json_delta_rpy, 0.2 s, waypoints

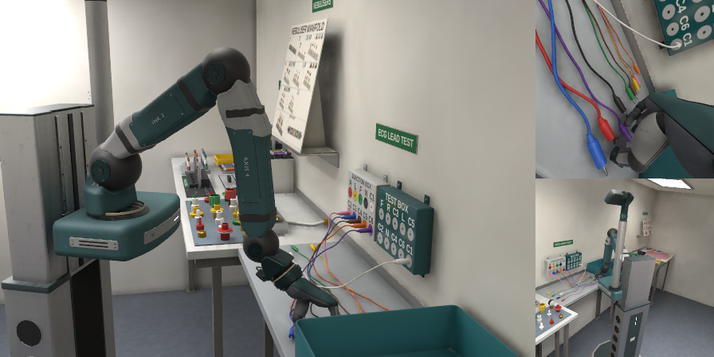R 534 -67 -1, 14 -37 -92, 94 35 1, 10, tips 17 29 106, 17 65 108, 7 43 74. Base. Camera 652 -1091 575, -21 95 -22, 98 22 0

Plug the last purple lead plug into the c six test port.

{"arm": {"position": {"x": 0.6, "y": -0.6, "z": -0.1}, "rotation": {"roll": -0.1, "pitch": 0.0, "yaw": -0.1}, "grip": 0.03, "thumb": {"thumb_x": 0.0, "thumb_y": 5.0, "thumb_z": 0.0}, "index": {"index_x": 1.0, "index_y": -5.0, "index_z": 0.0}, "middle": {"middle_x": 0.0, "middle_y": 0.0, "middle_z": 0.2}}, "base": {"forward": -0.1, "left": 0.0, "turn_left": 0.0}}
